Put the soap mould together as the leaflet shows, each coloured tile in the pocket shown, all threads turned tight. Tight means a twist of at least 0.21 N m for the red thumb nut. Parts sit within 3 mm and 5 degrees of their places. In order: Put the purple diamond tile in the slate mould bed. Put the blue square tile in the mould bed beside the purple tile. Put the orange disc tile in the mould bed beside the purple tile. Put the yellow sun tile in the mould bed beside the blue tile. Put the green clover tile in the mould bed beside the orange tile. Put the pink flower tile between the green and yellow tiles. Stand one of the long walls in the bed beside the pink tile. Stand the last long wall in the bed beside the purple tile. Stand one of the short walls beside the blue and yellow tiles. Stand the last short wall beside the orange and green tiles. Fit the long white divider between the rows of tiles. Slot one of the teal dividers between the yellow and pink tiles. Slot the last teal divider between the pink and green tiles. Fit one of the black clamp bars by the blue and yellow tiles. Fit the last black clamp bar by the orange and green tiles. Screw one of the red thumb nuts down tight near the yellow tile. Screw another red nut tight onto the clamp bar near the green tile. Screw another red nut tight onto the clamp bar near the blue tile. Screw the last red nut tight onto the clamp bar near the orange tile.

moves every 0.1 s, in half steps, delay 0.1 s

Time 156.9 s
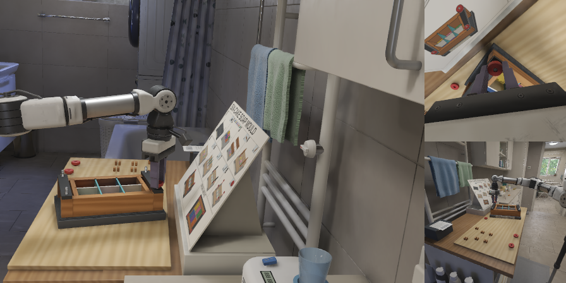C515 R470615555501600499458500409029e386567521

R500500500500622500500
R500500500500622500500
R500500500500622500500
R499500499501622501500
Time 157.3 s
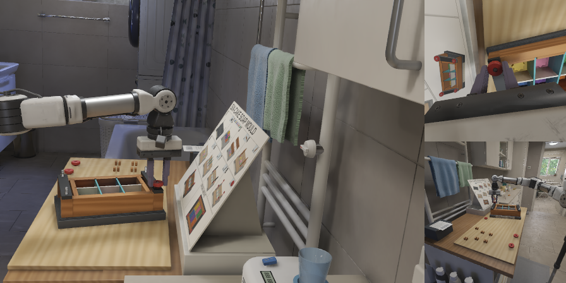C515 R470615555501600499404501474029e385566522

R499500499501622501500
R499500499500622500500
R500500500499622501500
R500500500501622501500
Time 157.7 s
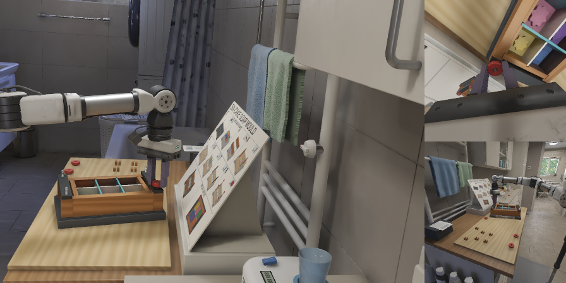C515 R470615555501600499418501557029e385564522

R499500499501622501500e500498500
R499500499501622501500
R499500499501622501500
R500500500501622501500
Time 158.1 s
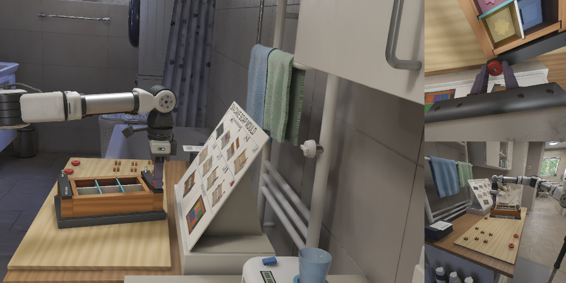C515 R470615555501600499491501600029e385563522

R500502500501622501500
R500502500500622500500
R500502500500622500500
R500502500500622500500
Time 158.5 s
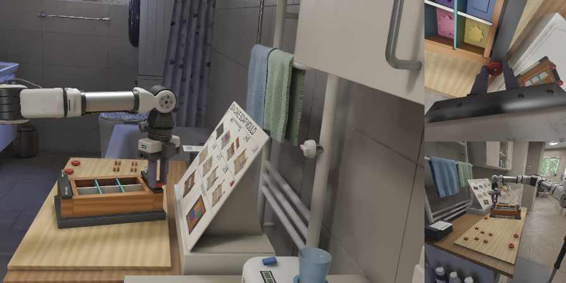C515 R470615555501600499571500571028e385560522

R500502500500620500500e497492500
R500502500500620500500
R500502500501622501500
R500502500501622501500
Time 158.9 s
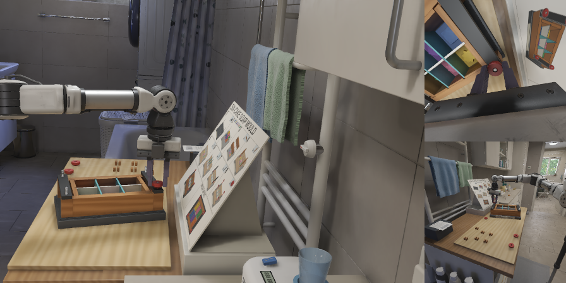C515 R470615555501600499600499492028e385557523

R500502500500614500510
R500502500500574500508
hold
hold
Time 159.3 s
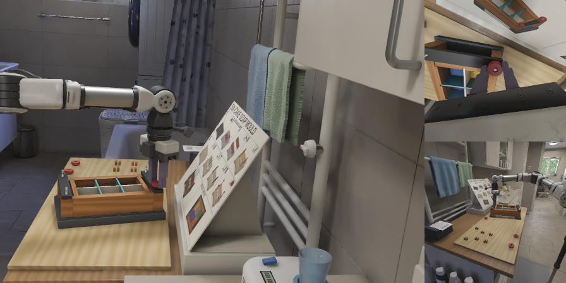C515 R470615555501600499567499426028e384554523

hold
R500500500500500500500
R500498500
hold
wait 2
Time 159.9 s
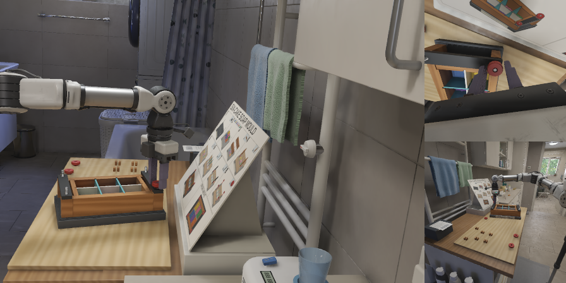C515 R470616554501600499566499425036e384554523

R500500500500452500500
R500500500500402500500
R500500500500380500500
R500500500500378500500
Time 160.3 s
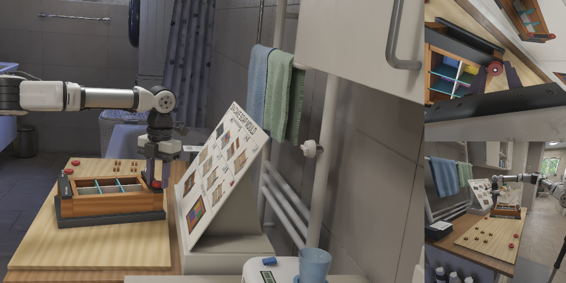C515 R470615555501600500592499460036e384555523

R500500500500378500500
R500500500500378500500
R500500500500378500500
R500500500500378500500
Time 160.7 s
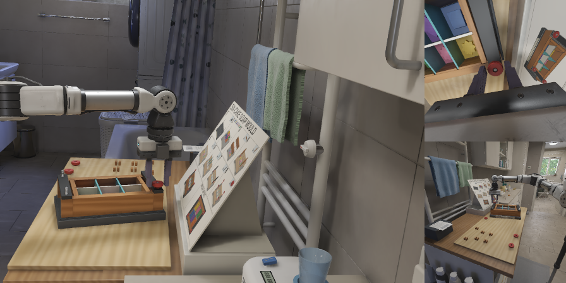C515 R470615555500600500589500545036e385558523

R500500500500380500500
R500500500500380497500
R500500500501378499500
R500500500500378500500
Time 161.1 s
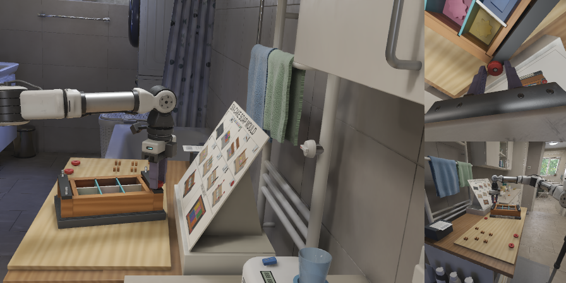C515 R470615555501600499524500597036e385561522

R500500500500378500500
R500500500500378500500
R500500500500378500500
R500500500500378500500
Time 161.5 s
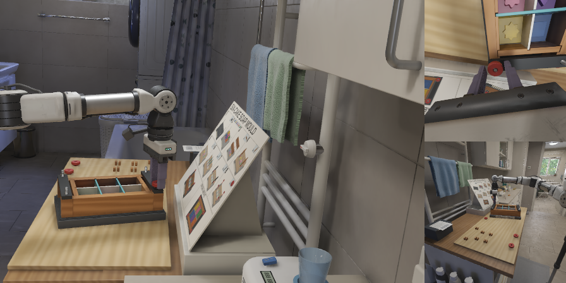C515 R470615555500600499440501580036e385563522

R500502500501380499500
R500500500501380499500
R500500500500378500500
R500500500500378500500
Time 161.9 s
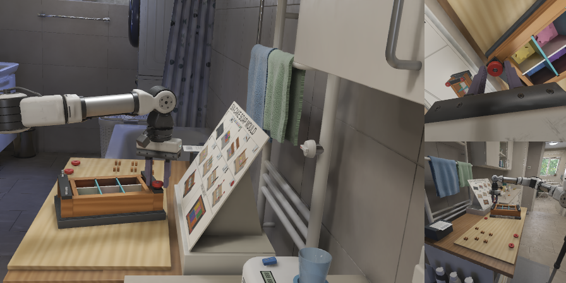C515 R470615554501600500400501506036e385565521

R500500500500378500500
R500500500500378500500
R500500500500378500500
R500500500500378500500
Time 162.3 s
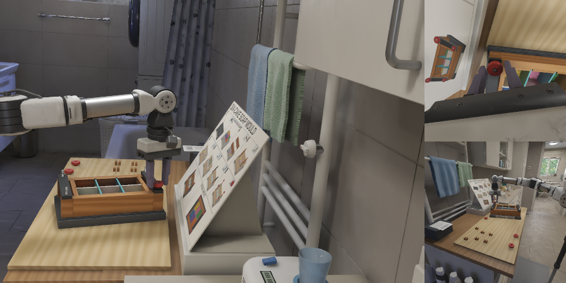C515 R470615555500600499431500427036e386566522

R500500500500378500500
R500500500500386500463
R500500500500428500500
R500500500500472500500
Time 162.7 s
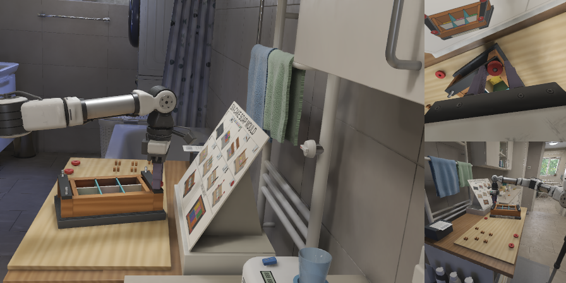C515 R470615555500600499507499400036e386567522

hold
hold
hold
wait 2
R500500500500548500500
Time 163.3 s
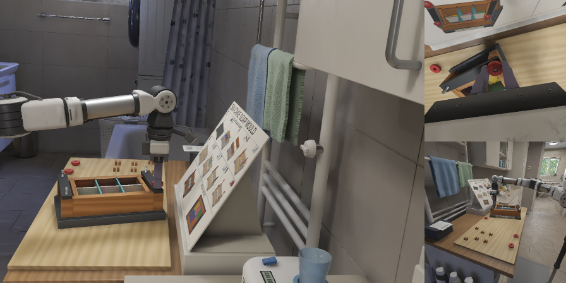C515 R470615555500600499512499401027e386568522

R500500500500598500500
R500500500500620500500
R501500499500620500500e500500500
R501500499500622500500
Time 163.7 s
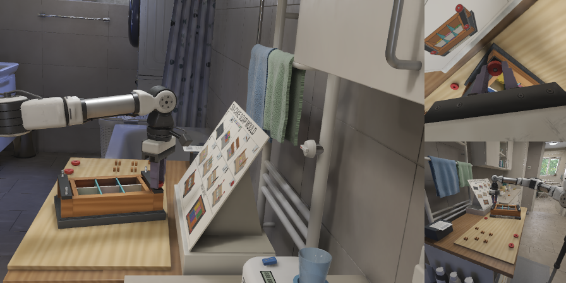C515 R470615555500600499458500409027e386567522

R501500499500622500500
R500500500500622500500
R500500500500622500500
R500500500500622500500
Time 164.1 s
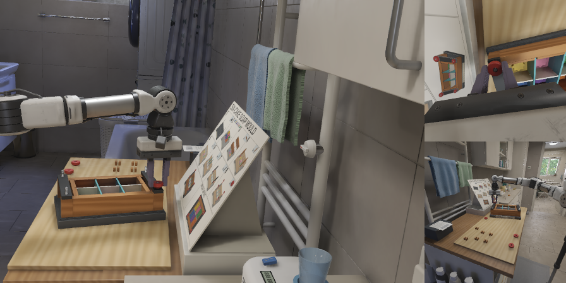C515 R470616555501600500404501474027e385566522

R499500499500622500500
R499500499500622500500
R499500499500622503500e503496503
R500500500500622503500
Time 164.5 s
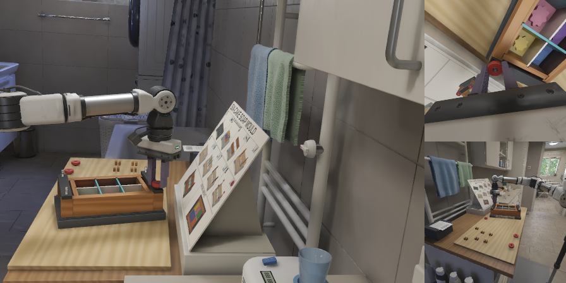C515 R470616555501600499418501557027e385564522

R500500500501622501500
R500500500500622500500
R500500500500622500500
R500500500500622500500
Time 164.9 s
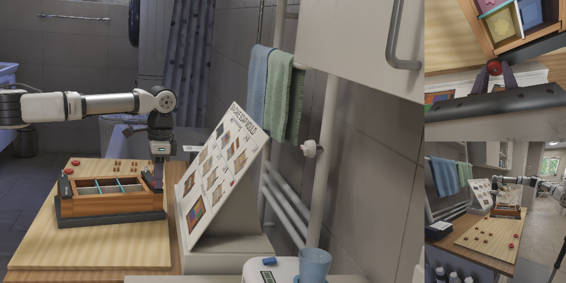C515 R470616555501600499491501600027e385562522

R500502500500622500500
R500502500500622500500e501496501
R500502500500622500500
R500502500500620500500
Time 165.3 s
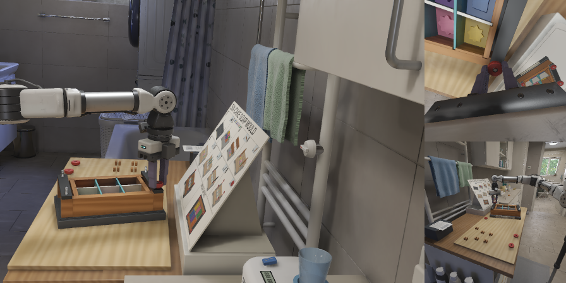C515 R470616555501600499571500570027e385560522

R500502500500620500500
R500502500501622501500
R500502500501622501500
R500502500501622501500
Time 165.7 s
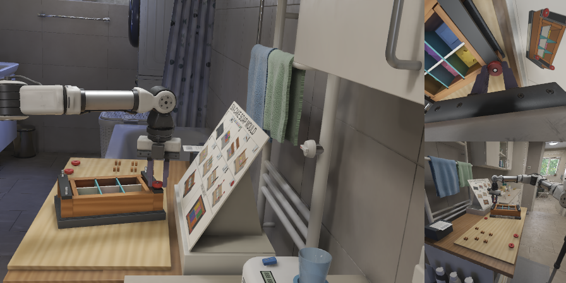C515 R470616555501600499600499491027e385558523

R500502500500614503510
R500502500500574503500
hold
R500500500500504500500
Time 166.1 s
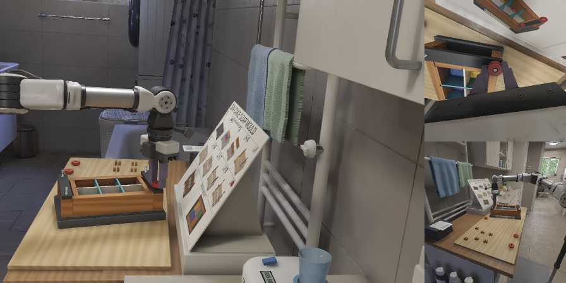C515 R470616555501600499567499426028e384554524

hold
hold
R500500500
hold
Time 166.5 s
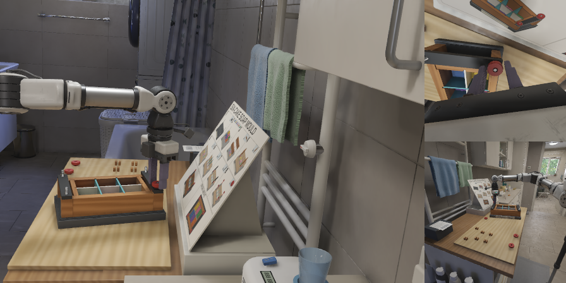C515 R470616555501600499566499425037e384554524

hold
R500500500500452500500
R500500500500404500500
R500500500501380499500
R500500500500378500500
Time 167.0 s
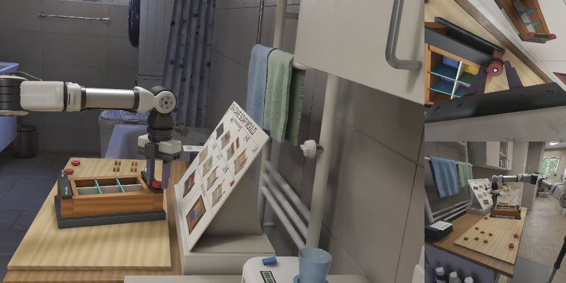C515 R470616555501600499592499460037e385556523

R500500500500378500500
R500500500500378500500
R500500500500378500500
R500500500500380500500
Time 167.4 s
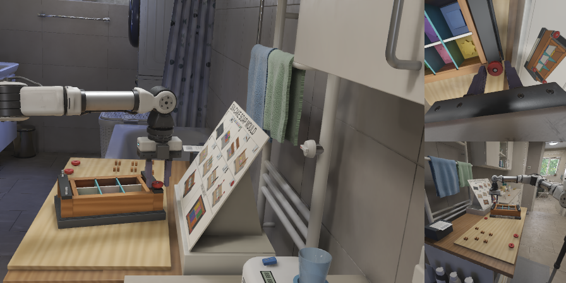C515 R470616555501600499589500545037e385559523

R500502500500380500500
R500500500501378499500
R500500500501378499500
R500500500500378500500
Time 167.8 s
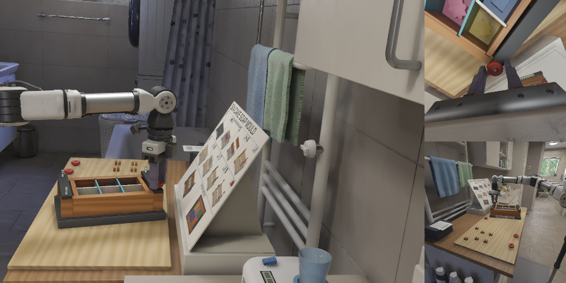C515 R470616555501600500523500597037e385561522

R500500500499378499500
R500500500499378499500
R500500500500378500500
R500500500500378500500
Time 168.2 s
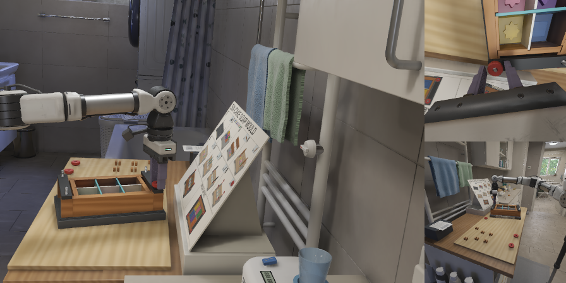C515 R470616555501600499440501580037e385563522

R500500500500380500500
R500500500500380500500
R500500500500378500500
R500500500500378500500
